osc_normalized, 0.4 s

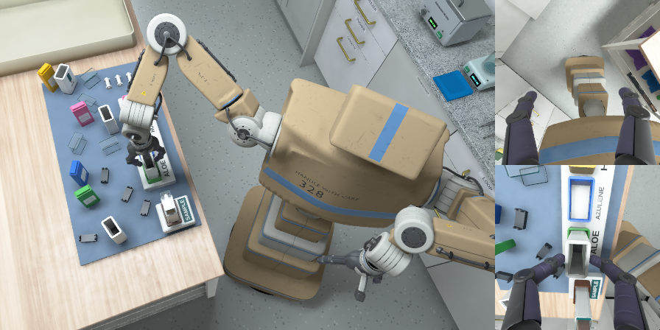R 115 -564 141, 0 -2 -100, -65 76 -1, 37, tips 0 -27 146, 0 26 146. L 271 84 310, 0 0 -100, 0 -100 0, 126, tips 0 75 146, 0 -74 147. Base. Camera 510 -208 1269, -40 -4 -91, -32 94 10

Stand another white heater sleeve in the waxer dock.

[0.137, -0.006, 0.150, -0.001, 0.000, 0.052, 0.21, 0.000, -0.024, 0.000, 0.000, 0.033, 0.000, -0.003, 0.005, 0.000, 0.000, 0.000, 0.000, -1.00, 0.000, 0.000, 0.000, 0.000, 0.000, 0.000, 0.000, 0.000, 0.000]
